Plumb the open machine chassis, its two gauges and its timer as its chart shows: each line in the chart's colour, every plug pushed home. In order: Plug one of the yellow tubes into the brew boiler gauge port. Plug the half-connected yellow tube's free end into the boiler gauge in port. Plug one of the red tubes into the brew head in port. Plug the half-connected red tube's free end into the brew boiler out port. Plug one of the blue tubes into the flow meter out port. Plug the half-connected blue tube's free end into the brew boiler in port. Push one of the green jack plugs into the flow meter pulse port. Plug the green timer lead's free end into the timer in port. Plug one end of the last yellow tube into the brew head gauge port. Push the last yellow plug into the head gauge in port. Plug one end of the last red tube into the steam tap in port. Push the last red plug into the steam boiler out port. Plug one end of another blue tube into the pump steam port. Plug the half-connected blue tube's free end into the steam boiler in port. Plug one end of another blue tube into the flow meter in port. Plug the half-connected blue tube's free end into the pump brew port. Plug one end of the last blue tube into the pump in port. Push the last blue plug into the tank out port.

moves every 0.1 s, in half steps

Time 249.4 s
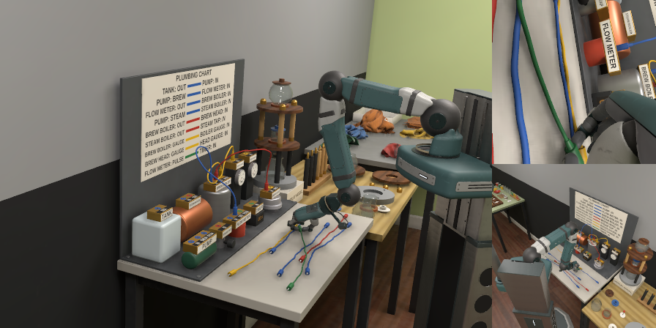C516 R557695730485585551401488492002t517533606i518557608m507544565e573567719

R497466503497504503500t503519488i505480486m500501499
R490452503491508507500t502516491i504484490m500501498
R483448504484514513500t502512494i503487493m500501497
R476450506478520517500t501510495i502489494
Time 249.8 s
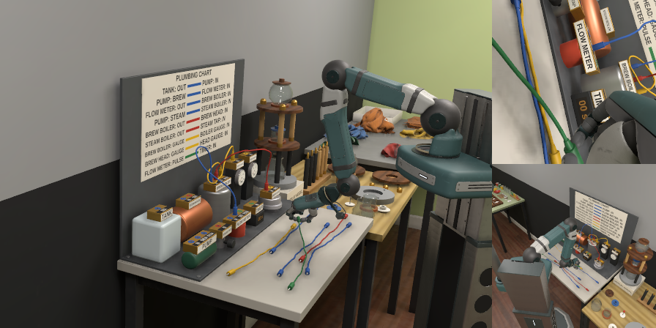C516 R554686730483587546402481500003t518533607i518557609m507545562e575558718

R470452510472526523500m500500499
R464452510468530528500
R462454511463532531500
R459454512462532533500
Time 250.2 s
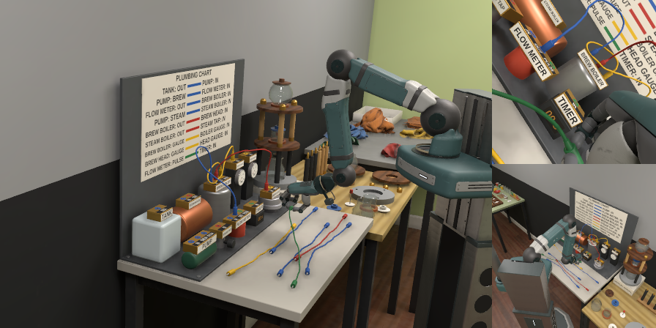C516 R546676732474592528410466528003t518533607i518557609m507545562e577550718

R459454512462532533500t501512493i503487492m500500501
R462454511459530534500t501514492i503485491
R462456511459530534500t502516490i504484489
R462456511459528534500t502518489i504482487
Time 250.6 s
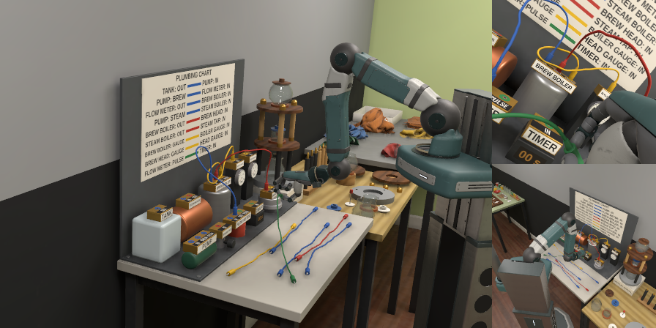C516 R538667734456589510429458557003t517533607i518557609m507545563e580545717

R462456511459526534500t503520487i505480485
R462456511459526534500t503521487
R460458510457524535500
R460460508457522535500
